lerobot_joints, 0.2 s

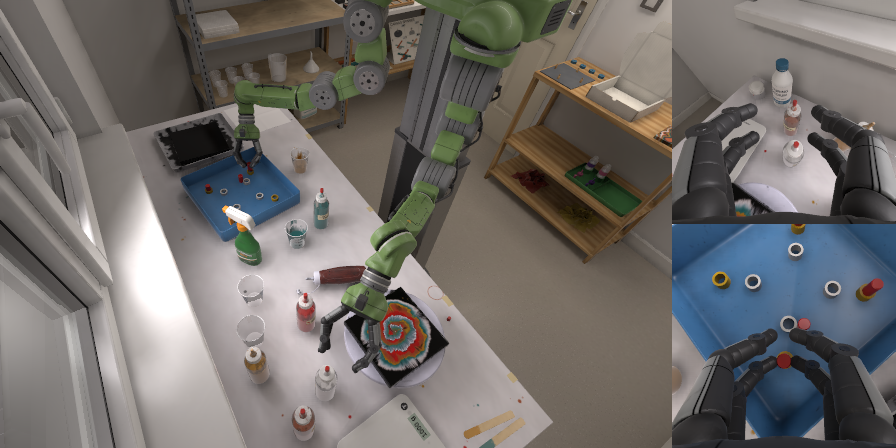R joints 49 -13 59 36 68 -112 20, 424 -393 61, 29 44 -85, 83 -55 0, 12, tips 18 -14 146, 18 14 146, -18 15 147, -18 -16 147. L joints 27 -24 70 64 17 -63 107, 600 461 276, 73 37 -57, 45 -89 -1, 60, tips 18 38 147, 18 -38 147, -18 -38 147, -18 38 147. Torso joints 815. Base. Camera 798 661 1030, -39 -50 -77, -82 56 5
{"right_j1.pos": 48.7, "right_j2.pos": -12.6, "right_j3.pos": 59.2, "right_j4.pos": 36.3, "right_j5.pos": 67.5, "right_j6.pos": -112.3, "right_j7.pos": 20.1, "right_grip.pos": 10, "right_thumb_x.pos": 18.4, "right_thumb_y.pos": -14.3, "right_thumb_z.pos": 146.4, "right_index_x.pos": 18.4, "right_index_y.pos": 13.9, "right_index_z.pos": 146.3, "right_middle_x.pos": -18.4, "right_middle_y.pos": 14.9, "right_middle_z.pos": 146.8, "right_ring_x.pos": -18.4, "right_ring_y.pos": -15.6, "right_ring_z.pos": 147.2, "left_j1.pos": 26.9, "left_j2.pos": -24.4, "left_j3.pos": 69.6, "left_j4.pos": 63.8, "left_j5.pos": 16.8, "left_j6.pos": -62.9, "left_j7.pos": 106.8, "left_grip.pos": 47, "left_thumb_x.pos": 18.4, "left_thumb_y.pos": 38.0, "left_thumb_z.pos": 146.8, "left_index_x.pos": 18.4, "left_index_y.pos": -37.8, "left_index_z.pos": 146.8, "left_middle_x.pos": -18.4, "left_middle_y.pos": -37.8, "left_middle_z.pos": 146.8, "left_ring_x.pos": -18.4, "left_ring_y.pos": 37.8, "left_ring_z.pos": 146.8, "t1.pos": 815.5, "forward.pos": 0.0, "left.pos": 0.0, "turn_left.pos": 0.0}

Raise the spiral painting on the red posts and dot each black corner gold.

{"right_j1.pos": 48.7, "right_j2.pos": -12.7, "right_j3.pos": 59.3, "right_j4.pos": 36.3, "right_j5.pos": 67.5, "right_j6.pos": -112.2, "right_j7.pos": 20.2, "right_grip.pos": 10, "right_thumb_x.pos": 18.4, "right_thumb_y.pos": -14.4, "right_thumb_z.pos": 146.5, "right_index_x.pos": 18.4, "right_index_y.pos": 14.3, "right_index_z.pos": 146.4, "right_middle_x.pos": -18.4, "right_middle_y.pos": 11.1, "right_middle_z.pos": 145.3, "right_ring_x.pos": -18.4, "right_ring_y.pos": -10.6, "right_ring_z.pos": 145.3, "left_j1.pos": 26.9, "left_j2.pos": -24.4, "left_j3.pos": 69.6, "left_j4.pos": 63.7, "left_j5.pos": 16.8, "left_j6.pos": -62.9, "left_j7.pos": 106.8, "left_grip.pos": 48, "left_thumb_x.pos": 18.4, "left_thumb_y.pos": 38.1, "left_thumb_z.pos": 146.8, "left_index_x.pos": 18.4, "left_index_y.pos": -37.6, "left_index_z.pos": 146.6, "left_middle_x.pos": -18.4, "left_middle_y.pos": -37.6, "left_middle_z.pos": 146.6, "left_ring_x.pos": -18.4, "left_ring_y.pos": 37.5, "left_ring_z.pos": 146.6, "t1.pos": 815.5, "forward.pos": 0.2, "left.pos": 0.1, "turn_left.pos": 0.0}
